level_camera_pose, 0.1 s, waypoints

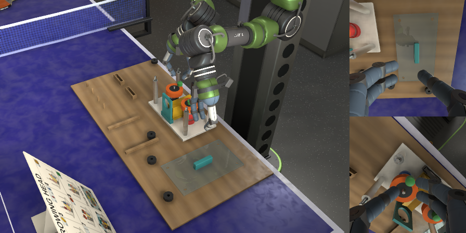R 32 751 1081, 0 100 0, 98 0 -19, 24, tips 0 -21 145, 12 20 147, -12 20 147. L 99 723 803, 0 100 1, 42 0 -91, 29, tips 0 24 145, 12 -22 147, -12 -22 147. Base. Camera 901, 1 66 75, 100 -2 0
R508688520500600500598500481024t500500500i500500500m500500500 L525681451500600501542500409029t500500500i500500500m500500500 B500500500

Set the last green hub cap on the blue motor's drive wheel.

R508689520500600500598500481024 L527680444500600499554499416029
